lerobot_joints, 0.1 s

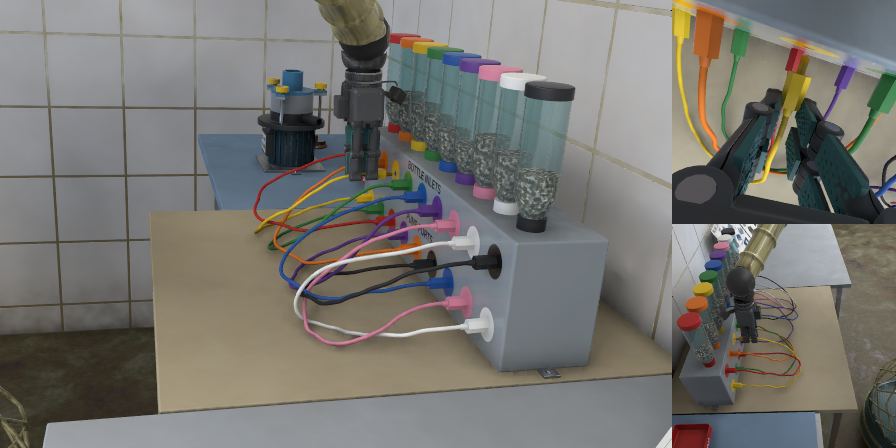R joints 92 25 67 84 -88 -66 64, 836 -54 145, 4 0 -100, -9 -100 0, 16. Torso joints 808. Base. Camera 327 -1335 503, 32 89 -32, 94 -32 5
{"j1.pos": 91.8, "j2.pos": 24.8, "j3.pos": 66.5, "j4.pos": 83.6, "j5.pos": -88.0, "j6.pos": -66.4, "j7.pos": 63.7, "grip.pos": 15, "t1.pos": 808.5, "forward.pos": 0.0, "left.pos": 0.0, "turn_left.pos": 0.0}

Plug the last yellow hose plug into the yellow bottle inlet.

{"j1.pos": 91.8, "j2.pos": 24.5, "j3.pos": 66.5, "j4.pos": 82.9, "j5.pos": -87.7, "j6.pos": -66.3, "j7.pos": 63.2, "grip.pos": 8, "t1.pos": 808.5, "forward.pos": 0.0, "left.pos": 0.0, "turn_left.pos": 0.0}
